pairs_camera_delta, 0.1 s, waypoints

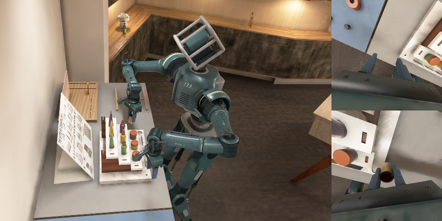R -204 47 1810, -15 82 55, -64 -50 58, 31. L -65 279 1398, -10 81 58, -41 -56 72, 54. Base. Camera 1188, 10 -81 -58

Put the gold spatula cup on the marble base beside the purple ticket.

R: position x=+16 y=+4 z=-6 rotation rx=-1.4 ry=+7.1 rz=+5.3 grip=-31 | L: position x=+0 y=+0 z=+0 rotation rx=-0.2 ry=+0.0 rz=+0.0 | base forward=+0 left=+0 turn_left=+0.0
